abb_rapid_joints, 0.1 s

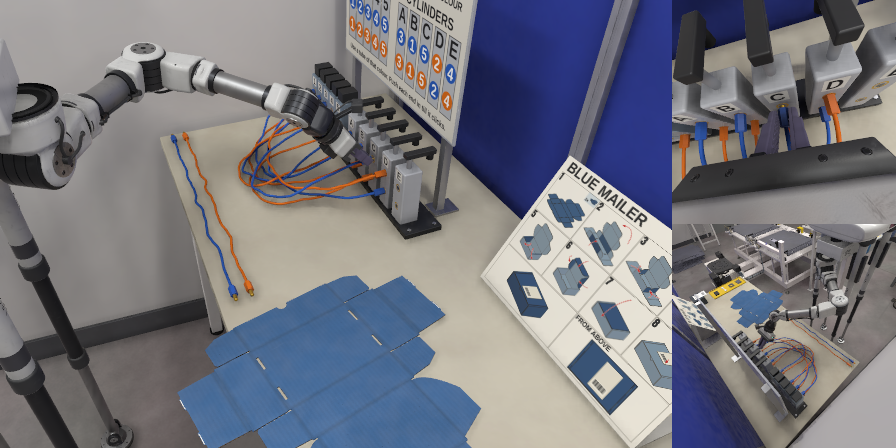R joints -60 92 97 102 127 56 -60, 893 89 115, 69 5 -72, 6 -100 -1, 14. Torso joints 649. Base. Camera 447 -969 847, 26 73 -63, 94 -33 0
MoveAbsJ [-59.6,92.0,96.6,102.2,126.8,56.2,-59.6], vmax, fine, tool0;
g_MoveTo 14.4;
Set_torso [648.5];
Set_base [0.0,0.0,0.0];

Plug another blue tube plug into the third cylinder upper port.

MoveAbsJ [-58.6,91.8,96.6,100.3,126.9,55.4,-58.9], vmax, fine, tool0;
g_MoveTo 0.4;
Set_base [0.2,0.0,0.0];
